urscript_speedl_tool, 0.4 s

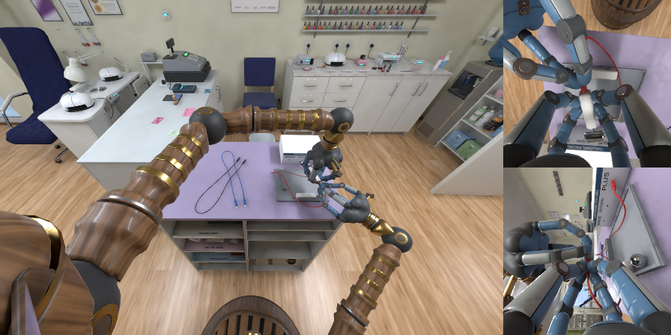R 301 594 449, -65 -1 76, -54 71 -45, 4, tips 0 -9 179, 11 0 178, 0 15 179, -12 0 179. L 280 590 503, -1 100 0, -65 0 -76, 23, tips 0 22 176, 17 -12 174, 3 -21 176, -20 8 175. Base. Camera 701, 0 72 69, 100 0 0

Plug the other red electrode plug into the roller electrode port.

speedl(in_tool([-0.008, 0.009, -0.023, 0.00, 0.00, 0.00]), a=5) # right
rq_move(255) # right
set_thumb([0.000, 0.000, 0.000]) # right
set_index([0.000, 0.000, 0.000]) # right
set_middle([0.000, 0.000, 0.000]) # right
set_ring([0.000, 0.000, 0.000]) # right
speedl(in_tool([0.000, 0.000, 0.000, 0.00, 0.00, 0.00]), a=5) # left
rq_move(244) # left
set_thumb([0.000, -0.003, -0.003]) # left
set_index([0.000, 0.000, 0.000]) # left
set_middle([-0.002, -0.002, -0.001]) # left
set_ring([-0.004, -0.003, 0.001]) # left
set_base([0.000, 0.000, 0.000])
